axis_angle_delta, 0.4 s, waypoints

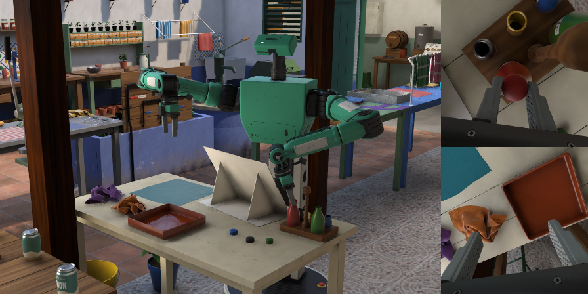R 545 -315 377, -1 0 -100, 56 83 0, 79. L 502 222 127, -15 27 -95, 89 46 -1, 28. Base. Camera 2605 886 887, -88 -41 -24, -42 91 -1

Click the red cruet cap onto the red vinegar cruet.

right position: 0.0 0.0 0.0
left position: 0.0 0.0 0.0; gripper: 5.5
